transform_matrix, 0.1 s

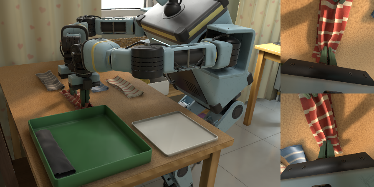R 534 -142 15, 2 1 -100, 100 4 2, 2. L 524 -14 15, 0 0 -100, -100 -5 0, 4. Base. Camera 833 968 506, -46 -80 -40, -88 48 5
right matrix: -0.041 0.999 0.019 0.534 0.999 0.040 0.012 -0.142 0.011 0.020 -1.000 0.015; gripper: 0.002
left matrix: 0.046 -0.999 -0.002 0.524 -0.999 -0.046 0.002 -0.014 -0.002 0.002 -1.000 0.015; gripper: 0.004
base: 0.000 0.000 0.000

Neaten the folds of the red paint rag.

right matrix: -0.042 0.999 0.014 0.534 0.999 0.042 0.010 -0.142 0.009 0.015 -1.000 0.012; gripper: 0.004
left matrix: 0.046 -0.999 0.001 0.524 -0.999 -0.046 0.012 -0.013 -0.012 -0.001 -1.000 0.011
